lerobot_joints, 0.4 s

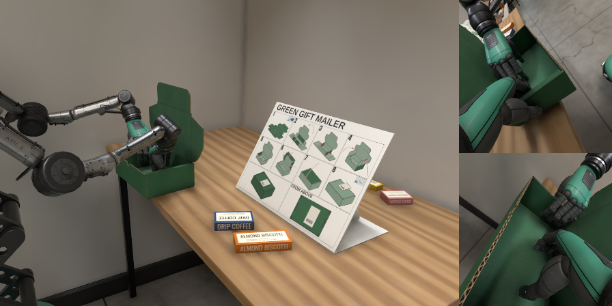R joints 44 13 -26 73 58 -82 -67, 559 -64 797, 10 1 -99, 5 100 2, 77, tips 15 -1 124, 19 89 126, 4 94 125, -13 95 121, -28 96 106. L joints 45 18 -27 78 63 -88 -61, 538 95 815, 1 2 -100, -7 100 2, 7, tips 16 -48 124, 21 -73 125, 4 -68 125, -12 -71 121, -27 -86 109. Torso joints 240. Base. Camera 157 -1135 1265, 50 80 -32, 85 -53 1
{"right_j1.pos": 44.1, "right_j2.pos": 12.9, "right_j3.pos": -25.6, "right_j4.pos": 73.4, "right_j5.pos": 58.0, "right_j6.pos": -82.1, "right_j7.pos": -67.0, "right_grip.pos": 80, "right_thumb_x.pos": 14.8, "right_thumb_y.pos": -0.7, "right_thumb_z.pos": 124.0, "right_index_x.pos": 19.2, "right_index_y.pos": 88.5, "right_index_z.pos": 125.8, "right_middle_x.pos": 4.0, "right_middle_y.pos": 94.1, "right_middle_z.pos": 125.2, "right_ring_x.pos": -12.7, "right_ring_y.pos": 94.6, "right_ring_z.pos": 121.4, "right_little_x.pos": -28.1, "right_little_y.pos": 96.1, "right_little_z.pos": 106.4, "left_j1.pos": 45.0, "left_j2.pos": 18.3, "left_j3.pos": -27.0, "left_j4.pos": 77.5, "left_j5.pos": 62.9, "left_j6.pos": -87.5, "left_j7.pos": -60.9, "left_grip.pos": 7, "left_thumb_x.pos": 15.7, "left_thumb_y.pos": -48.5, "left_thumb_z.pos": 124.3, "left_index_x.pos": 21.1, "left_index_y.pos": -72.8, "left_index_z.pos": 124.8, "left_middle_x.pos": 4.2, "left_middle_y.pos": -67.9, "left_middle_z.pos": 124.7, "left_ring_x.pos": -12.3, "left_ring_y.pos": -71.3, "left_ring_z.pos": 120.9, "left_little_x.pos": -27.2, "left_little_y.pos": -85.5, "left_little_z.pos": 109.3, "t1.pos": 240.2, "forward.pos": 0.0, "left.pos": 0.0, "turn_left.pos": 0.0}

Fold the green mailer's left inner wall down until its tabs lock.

{"right_j1.pos": 43.5, "right_j2.pos": 13.9, "right_j3.pos": -24.3, "right_j4.pos": 78.0, "right_j5.pos": 59.2, "right_j6.pos": -83.9, "right_j7.pos": -65.1, "right_grip.pos": 82, "right_thumb_x.pos": 15.4, "right_thumb_y.pos": -0.1, "right_thumb_z.pos": 124.2, "right_index_x.pos": 21.7, "right_index_y.pos": 94.7, "right_index_z.pos": 124.8, "right_middle_x.pos": 4.1, "right_middle_y.pos": 93.5, "right_middle_z.pos": 125.2, "right_ring_x.pos": -12.7, "right_ring_y.pos": 94.2, "right_ring_z.pos": 121.8, "right_little_x.pos": -28.0, "right_little_y.pos": 96.9, "right_little_z.pos": 106.0, "left_j1.pos": 44.9, "left_j2.pos": 17.8, "left_j3.pos": -27.0, "left_j4.pos": 77.2, "left_j5.pos": 63.2, "left_j6.pos": -87.2, "left_j7.pos": -61.0, "left_grip.pos": 0, "left_thumb_x.pos": 16.6, "left_thumb_y.pos": -69.7, "left_thumb_z.pos": 114.5, "left_index_x.pos": 21.1, "left_index_y.pos": -70.7, "left_index_z.pos": 123.9, "left_middle_x.pos": 3.8, "left_middle_y.pos": -60.3, "left_middle_z.pos": 122.1, "left_ring_x.pos": -12.3, "left_ring_y.pos": -70.3, "left_ring_z.pos": 120.9, "left_little_x.pos": -27.2, "left_little_y.pos": -85.6, "left_little_z.pos": 109.3, "t1.pos": 240.1, "forward.pos": 0.3, "left.pos": -0.5, "turn_left.pos": -0.1}
